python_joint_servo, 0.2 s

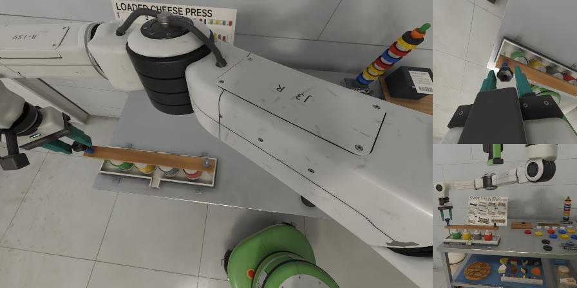R joints -18 80 -83 45 -102 87 -120, 790 456 180, 0 0 -100, 5 -100 0, 43. Torso joints 488. Base. Head -24 69. Camera 493 172 583, 33 -15 -93, -41 -91 0
arm.servo_j([-0.319, 1.391, -1.452, 0.789, -1.786, 1.526, -2.089])
arm.gripper.move(0.043)
torso.move(0.488)
base.move(0.000, 0.000, 0.000)
head.move(-0.419, 1.200)

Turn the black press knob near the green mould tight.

arm.servo_j([-0.316, 1.396, -1.466, 0.794, -1.772, 1.519, -2.444])
arm.gripper.move(0.022)
